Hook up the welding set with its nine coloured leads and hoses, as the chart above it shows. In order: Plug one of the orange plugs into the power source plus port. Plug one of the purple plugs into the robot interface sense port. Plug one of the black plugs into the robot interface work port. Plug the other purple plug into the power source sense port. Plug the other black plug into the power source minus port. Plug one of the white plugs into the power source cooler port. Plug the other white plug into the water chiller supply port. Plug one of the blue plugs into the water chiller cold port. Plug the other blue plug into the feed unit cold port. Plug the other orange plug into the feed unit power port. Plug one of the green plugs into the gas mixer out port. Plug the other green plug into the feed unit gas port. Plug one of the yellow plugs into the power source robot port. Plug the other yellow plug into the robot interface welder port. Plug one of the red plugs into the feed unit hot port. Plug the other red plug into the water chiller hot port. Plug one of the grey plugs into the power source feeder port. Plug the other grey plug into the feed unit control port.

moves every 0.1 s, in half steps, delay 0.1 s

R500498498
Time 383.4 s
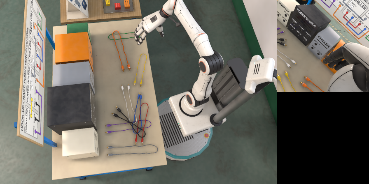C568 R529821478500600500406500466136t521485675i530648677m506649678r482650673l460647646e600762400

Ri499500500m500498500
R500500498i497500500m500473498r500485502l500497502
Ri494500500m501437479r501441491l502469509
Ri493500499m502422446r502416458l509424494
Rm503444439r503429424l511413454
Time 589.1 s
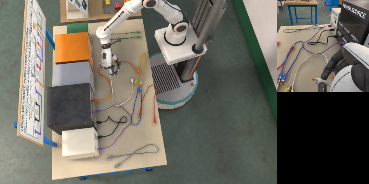C568 R473890454547586482464500407000t524551655i526580657m509564589r485561580l469559572e525767513

R490496510501558504500
R490498510502560502500
R488498510502558502500
R488498510502558502500
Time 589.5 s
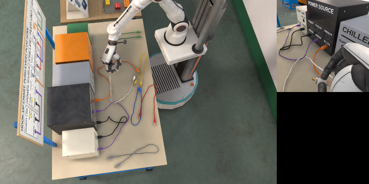C568 R469890456533587462423501436000t525551655i526580657m509564589r485561580l469559572e535759516

R490498508502558502500
R493498507502554502500
R493498505502548502500
R493498505502542502500
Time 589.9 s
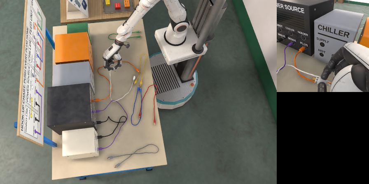C568 R466890458514587452404501473000t525551655i526580657m509564589r485561580l469559572e545753516

R493498503504536503500
R494498501504532503500
R494498501502528500500
R494498501502528500500
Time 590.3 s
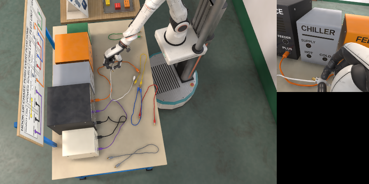C568 R464890458501587452400501499000t525551655i526580657m509564589r485561580l469559572e551751513

R494498501502526502500
R496498501502524502500
R493498503502524502500
R493498503502524500500
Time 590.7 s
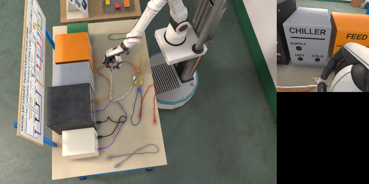C568 R462890458491587452402501519000t525551655i526580657m509564589r485561580l469559572e553751511

R495500503502524500500
R493498503502526502500
R493500503502530502500
R493500503502532500500
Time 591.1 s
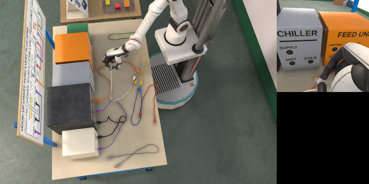C568 R460890459482588455407500537000t525551655i526580657m509564589r485561580l469559572e555751509

R493500503502534500500
R493500503502536500500
R494500501502536500500
R496502501502522500500
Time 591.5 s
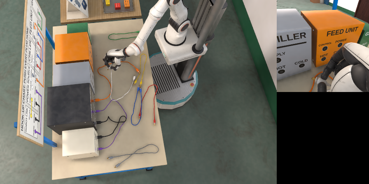C568 R459890460472588461420500559000t525551655i526580657m509564589r485561580l469559572e554752504

R498500500500508500500
hold
Rt502515492i503485491m500501499r500501499
Rt501511495i502489494m500501498r500502498l500501499
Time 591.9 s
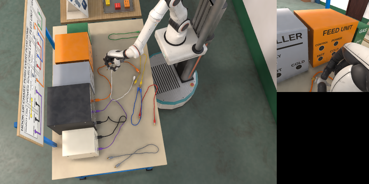C568 R458891459469588463424500565000t525551655i526580657m509564589r485561580l469559572e553753502

R497498504502514500500t501508496i502491495r500501498
R493498503502536500500m501500500r500500499
R490498498500550500500t501509495m500500501l501499501
R490500498500556500500t501511494i502489493r500500501
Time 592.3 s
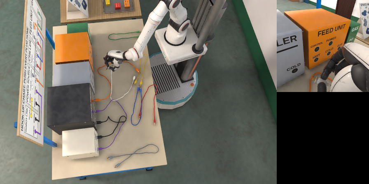C568 R457890460463588469436500577000t525551655i526580657m509564588r486561578l468560571e552754499

R492502498502556498500t501513493i502487492
R495502497502554498500t502515492i503485491
R495502497502546498500t502517491i503483490
R496502497500536498500t503519490i504482489
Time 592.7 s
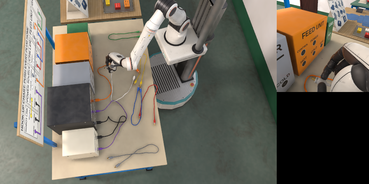C568 R454891460454588486472500596000t525551654i527580657m509565588r486561579l469559572e547760489

R500500500500526500500
hold
hold
Rt502518491i503483490
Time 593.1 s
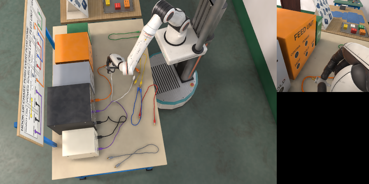C568 R454891460453588494487500599000t525551654i526580656m509565588r486561579l469559572e544764484

R500498502t502514493i503487493r499500499l500500499
Rt501509496i502491496m500500499r499501498l500501499 B500501500
Ri502492496r500501499 B502508500
Ri501492496l501500500 B504518500
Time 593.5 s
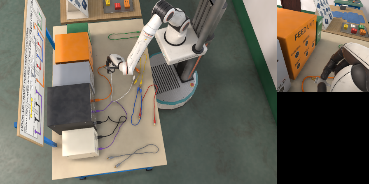C568 R454891460453588493486500599000t525551655i526580657m509565588r485562578l468560571e544764484

Rm500500501r500500501l501499501 B506530500
B508540500
B510549500
B511555500
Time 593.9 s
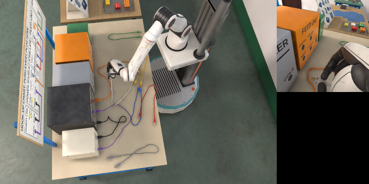C568 R456891445453588493486500599000t524551655i526580657m509565588r486562579l468560572e545764472

B512561500
B513563500
B513564500
B513563500
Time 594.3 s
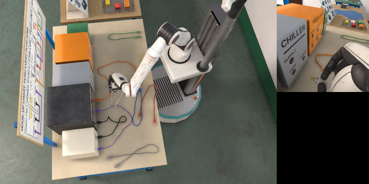C568 R460891419453588493486500599000t524551655i526580657m509565589r486562579l468559572e549764446

B512560500
B511553500
B509546500
B508538500
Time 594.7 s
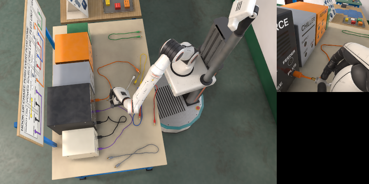C568 R463891396453588494486500599000t524551655i526580657m509565589r486562579l468559572e553764420

B505527500
B503516500
hold
hold
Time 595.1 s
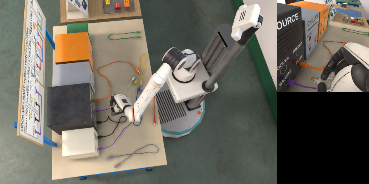C568 R465891383453588494486500599000t525551655i526580657m509565589r486562579l468559572e554764408

hold
hold
hold
hold
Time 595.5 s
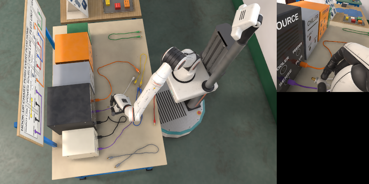C568 R464891383453588493486500599000t525551655i526580657m509565589r486562579l468559572e554764408

hold
R476504506
R452510507
R446514506
R455512503t502511495i502490495
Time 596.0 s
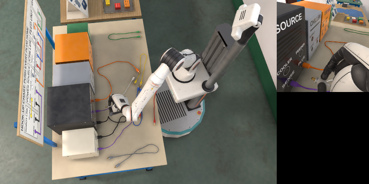C568 R461892384453588494486500599000t525551655i526580657m509565589r486562579l468559572e551766407

R473504503t502513493i502488493
Rt502515492i503486492
Rt502517491i503485491
Rt502513494i503488494r500500499
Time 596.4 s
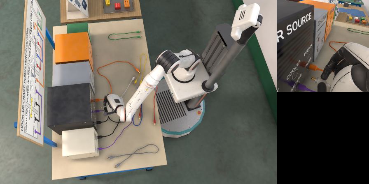C568 R453894384454588494486500599000t525551655i526580657m509565589r486562579l468559572e547769406

R498500502t501509496i501492496m500500499l501500499
R484500499500498498500l501500500
R470502496501494496500m500499500
R464502497501492496500
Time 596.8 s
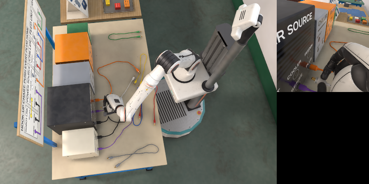C568 R451894384454588493486500599000t525551655i526580657m509565588r486561579l469559571e547770406

R464500497499494496500t501510495i502491495m500500501
R470498498498496498500t501512494i502489494
R476498499t501511494i502490494
R488498500t502512494i502489494
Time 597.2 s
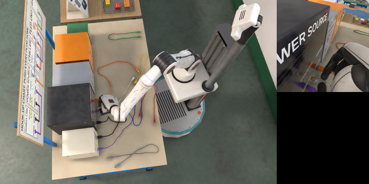C568 R444895383457590492481500598000t525551655i526580657m509564589r486561579l469560572e543773406

Rt501509496i501492496
hold
hold
R500496500499498504500
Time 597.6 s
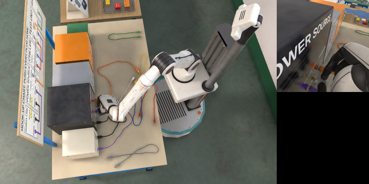C568 R442895382457590491481500598000t525551655i526580657m509564589r486561579l469560572e542773406

R496496499
R494498501499500504500
R493498503500500502500
hold
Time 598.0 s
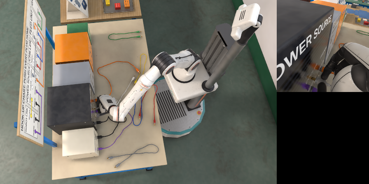C568 R441895382455589491480500598000t525551655i526580657m509564589r486561579l469560572e542773406

R500496502
hold
R500498500t502510495i502491495
Rt502513493i503488493r500500501
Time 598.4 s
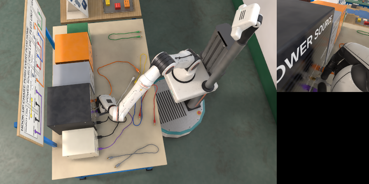C568 R440895382455589491480500598000t524551655i526580657m509564589r486561579l469560572e542773406

R496498499t502515492i503486492
R493496496t502517492i503484491
R491496494t503518490i503482489
R491496494t503519490i503481489
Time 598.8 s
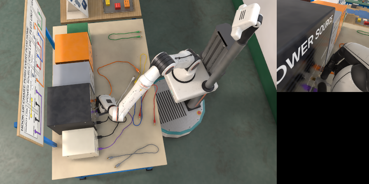C568 R440895382455589491480500598000t524551654i526580657m509564589r486561580l469559572e541774406

R489496494
R487496493
R484494491
R484496491
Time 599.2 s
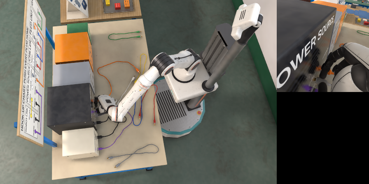C568 R439895382455589491481500598000t523552654i531581658m509564589r486561580l469559572e541775406

R485496491
hold
hold
R493496493t503509496i498488493
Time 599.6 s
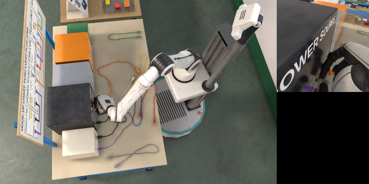C568 R438895382455589491481500598000t521553654i531581658m509564589r486561580l469559572e540775405

R497496493t500499500i500499500
Ri501501500
R499498496t501498500i502501500
R500498498t500498500i500502499
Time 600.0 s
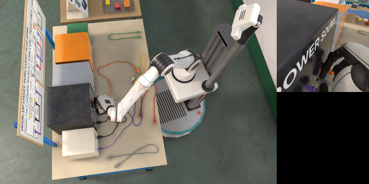C568 R438894381455589491480500598001t520551654i531583659m509564589r486561580l469559572e540775405

R502496500t500497500i500502500
R506490501t501491500i498509499m500498506r500497504l501498504
R513482505500500500500t502493501i496510499m500497510r500498504l500498504
R535470511500506502500t503495501i495506499m500497511r500497509l501497508
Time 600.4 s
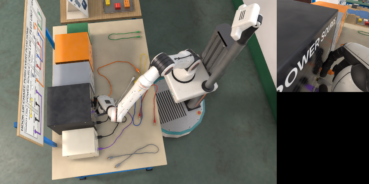C568 R438893381455589491480500598009t521546654i530589658m509563592r486560582l469558574e541774405

R556464517500512502500i496500499m500500509r500500506l500499505
R554468515500510502500t502499500m500501506r500499504
R539478510m500501504r500500503l501500502
R519490506l501500502
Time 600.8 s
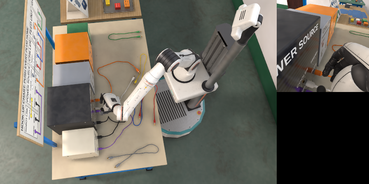C568 R448887383453588493486501599013t524542654i525592657m509562603r486558589l469556580e547768408

R507496504r500500503l501500502
Rm500500501r500500503l500500503
R502498502
R500500502r500499502
R486508499499500506500l501499501
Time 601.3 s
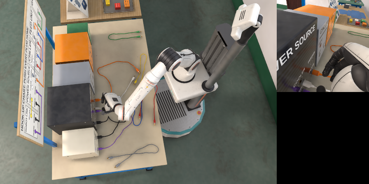C568 R450886383453588493486500599013t524542654i525592657m509562605r486558593l469556584e549767408

R470518496498502512500
R462524495499502514500
R464524495499502514500
R478522498498500510500
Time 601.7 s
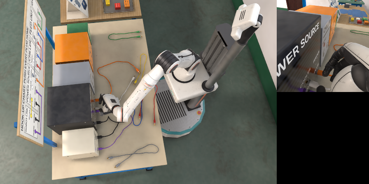C568 R444889382448585494487500599013t524542654i525592657m509562605r486557594l470555585e545771406

R490520500
R494520501
R496520501
R498510502
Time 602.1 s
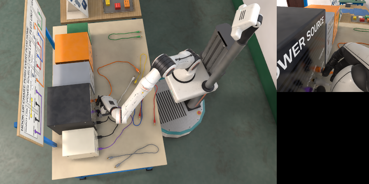C568 R440894381444583493488500599013t524542654i525592657m509562605r486557594l470555585e542775403

hold
R502498502
Rt500502500i500497500
Rt500505500i500495500
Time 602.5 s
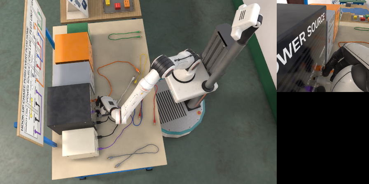C568 R439896381444583493487500599013t524542654i525592657m509562605r486557594l470555585e541776403

Ri500495500
Ri500495500
Rt500502500i500496500
Rt500502500
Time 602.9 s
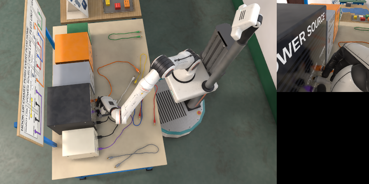C568 R439896381444583493487500599006t524547654i525586657m509562605r486557594l470555585e541776403

Rt500502500
Rt500500499i500497499r500500499
Rt500504498i501494497m500500497r500501497l500501497
Rt501507497i502491496m500499495r500500496l501500496
Rr500500496l501501496
